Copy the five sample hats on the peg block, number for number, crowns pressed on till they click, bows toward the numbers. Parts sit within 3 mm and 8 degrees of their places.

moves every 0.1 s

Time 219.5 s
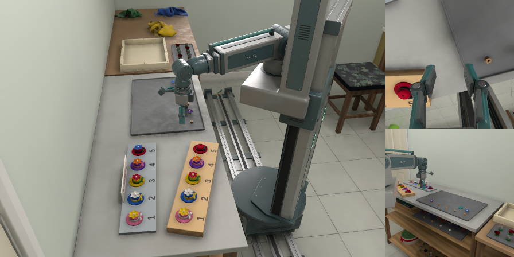C536 R491707563500600499519501598045e515648570

R477500567
R481501568
R484501569
R488501569
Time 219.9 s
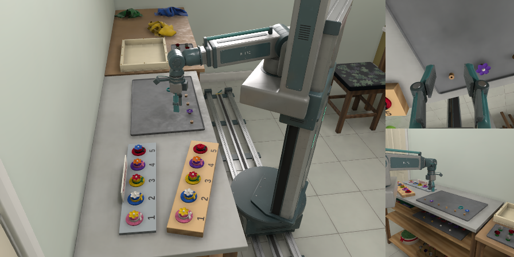C536 R485707586500600499519501598045e510648588

R491500570
R495500570501499500500
R499500571
R503501570
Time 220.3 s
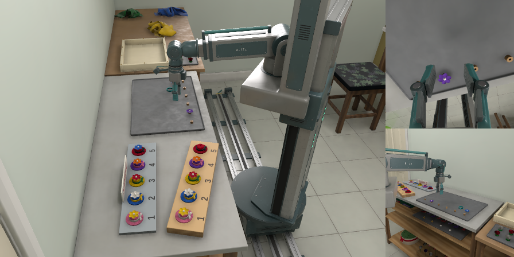C536 R484707611500600499518501598045e508648607

R506501570
R505501570
R502501570
R495504569
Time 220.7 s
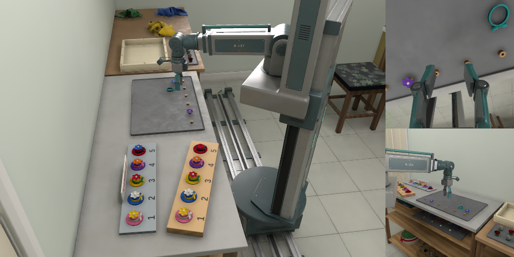C536 R485708635500600499518501598045e510648626

R490508569
R485512568
R484514567
R485513564
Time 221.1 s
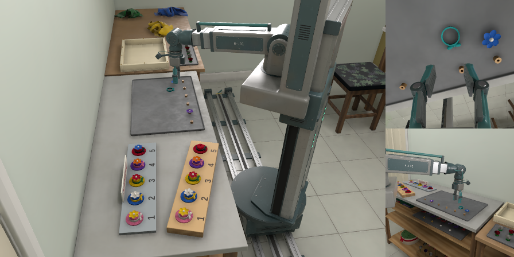C536 R481711658500600499518501598045e505651646

R486511559
R488507550
R491505538
R495502523
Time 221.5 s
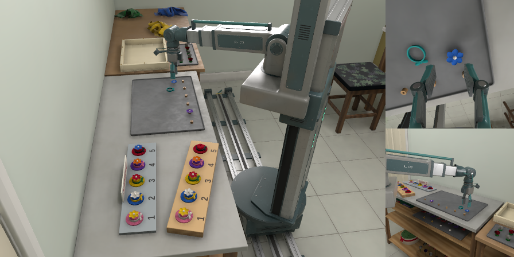C536 R478714675500600499518500598045e499654662

hold
hold
hold
R499510500
R499520500
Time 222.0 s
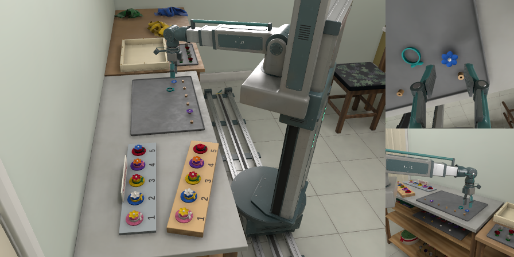C536 R477714676500600500518500598045e499654664

R499526500
R500523500
R500517500
R500510500
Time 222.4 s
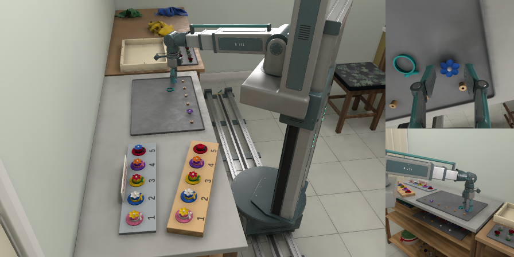C536 R477723676500600500518500598045e498661664

R500505500
hold
hold
R500500500500500500460
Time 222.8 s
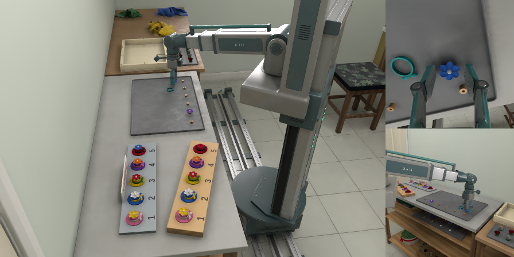C536 R477724676500600500518500598045e498662664

R500500500500500500460
R500500500500500500460
R500500500500500500462
hold
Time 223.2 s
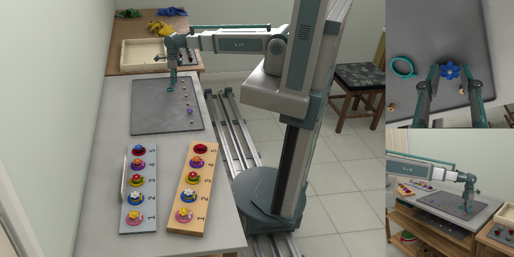C536 R477724676500600500518500598033e498662664

hold
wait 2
R500490500
R500478499
R502465492500501500500
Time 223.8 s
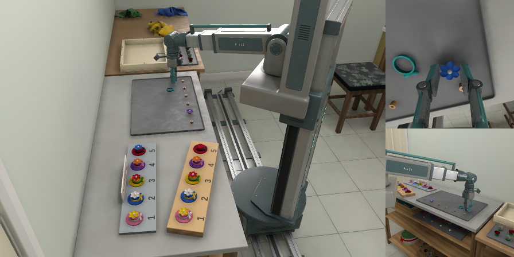C536 R477721676500600500518500598032e498660664

R504460482500502500500
R508462466500503500500
R511467453500504500500
R514477443500505500500
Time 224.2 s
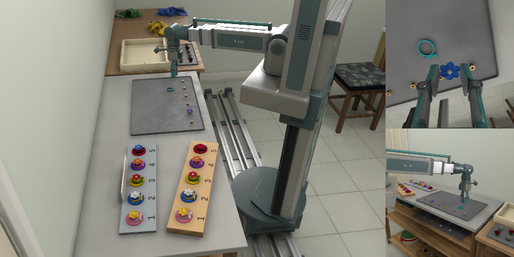C536 R479708667500600500521500598032e501649655

R515486438499505500500
R515494436499505500500
R514498435499505500500
R511500435499505500500
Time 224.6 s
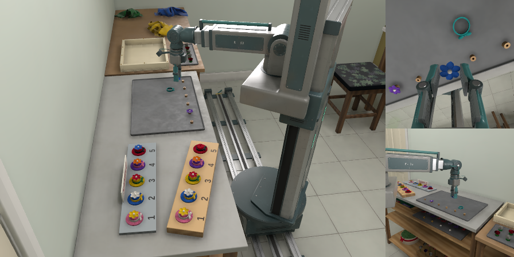C536 R484704645500600501527499596032e507646636

R506500435499505500500
R500500434499505500500
R495500434499505500500
R494500433499505500500
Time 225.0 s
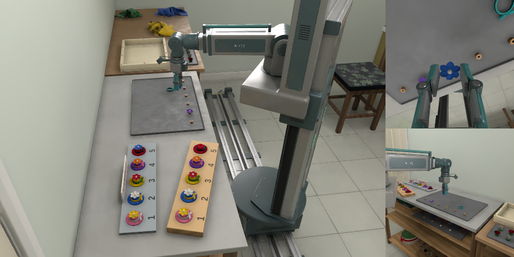C536 R485704622500600501533499594032e509646618

R495501434499505500500
R498501433499505500500
R501501433499505500500
R504500433499505500500
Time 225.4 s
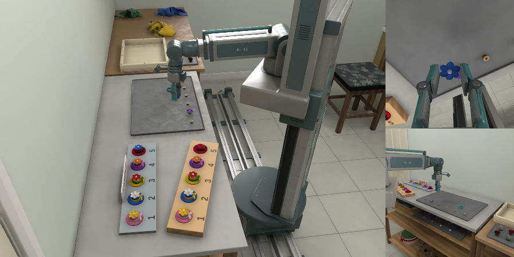C536 R483704599500600501539499592032e508646600

R508500434499505500500
R511500434499505500500
R515500435499505500500
R518500436499505500500
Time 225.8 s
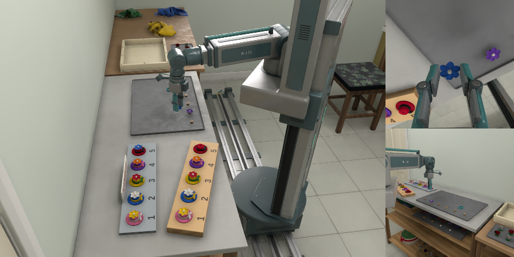C536 R487704576500600501544499590032e511646581

R521500437499505500500
R524500438499505500500
R527500438499505500500
R530501440499505500500
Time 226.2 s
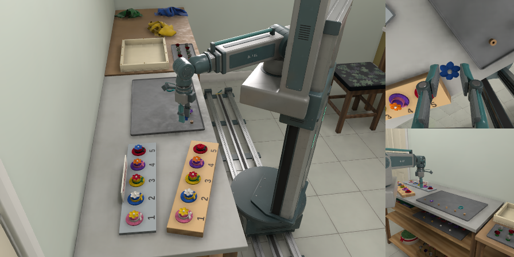C536 R495704554500600501549500587032e517646564

R532501442499505499500
R534501446499505499500
R533500451499504499500
R525500459499503500500
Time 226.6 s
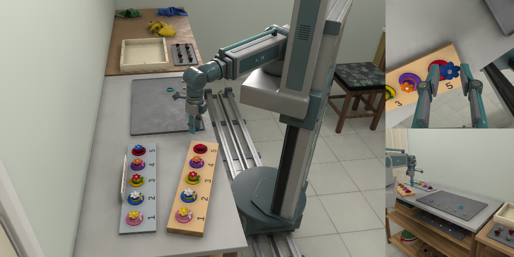C536 R506704535500600500554500584032e526646549

R516500467
R507500479
R502500489500501499500
R500500497
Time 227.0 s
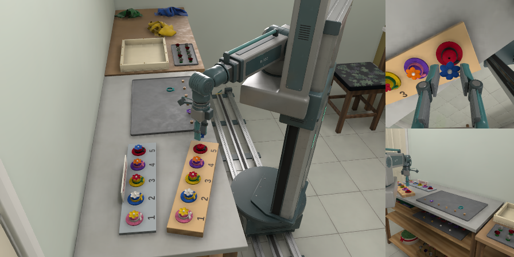C536 R510704526500600500556500583032e529646542

hold
hold
R500510500
R500520500
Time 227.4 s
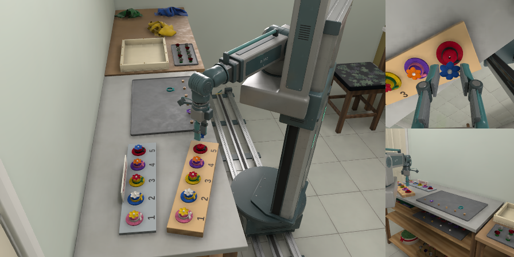C536 R510705526500600500556500583032e529646542

R500525500
R500521500
R500515500
R500511500
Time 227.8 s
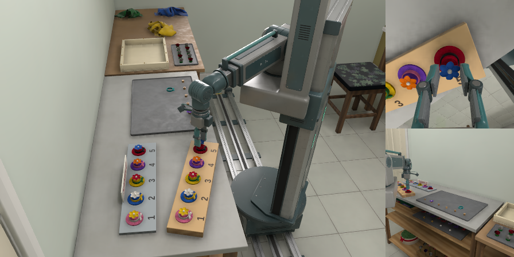C536 R510712526500600500556500583032e528652542

R500509500
R500507500
R500506500
R499505500
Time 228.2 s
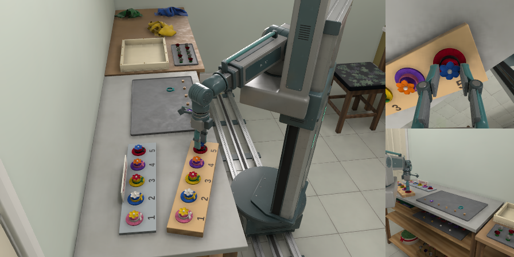C536 R510715526500600500556500583032e528654542

hold
hold
R500501500500500500510
hold
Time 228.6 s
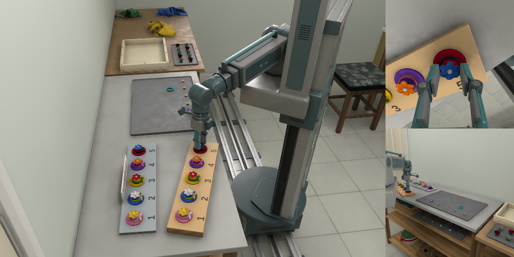C536 R510716526500600500556500583033e528655542

hold
hold
hold
hold
R500490500
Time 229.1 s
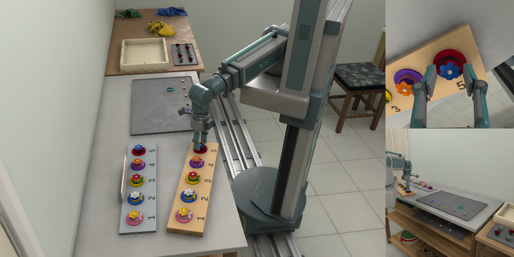C536 R510716526500600500556500583042e528655542

R500478500500500500540
R500462500500500500540
R500452501500500500540
R500448500500500500540
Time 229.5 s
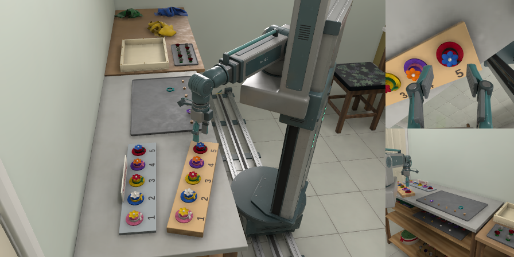C536 R510703526500600500556500583059e529646542

R500452500500500500540
R500468500500500500531
hold
R500496500
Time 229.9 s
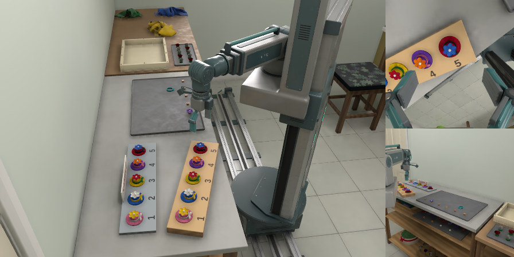C536 R510692526500600500556500583096e529636542

hold
hold
hold
hold
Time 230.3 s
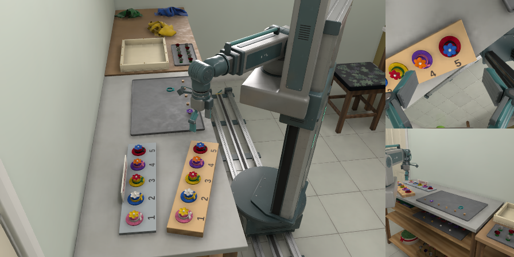C536 R510692526500600500556500583096e529636542

hold
hold
hold
hold
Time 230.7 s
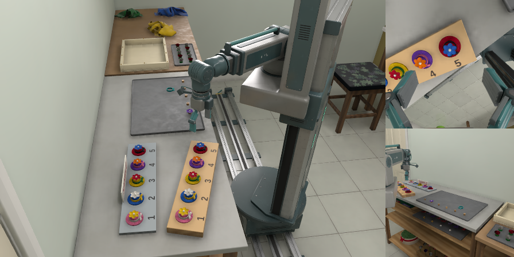C536 R510692526500600500556500583096e529636542

done
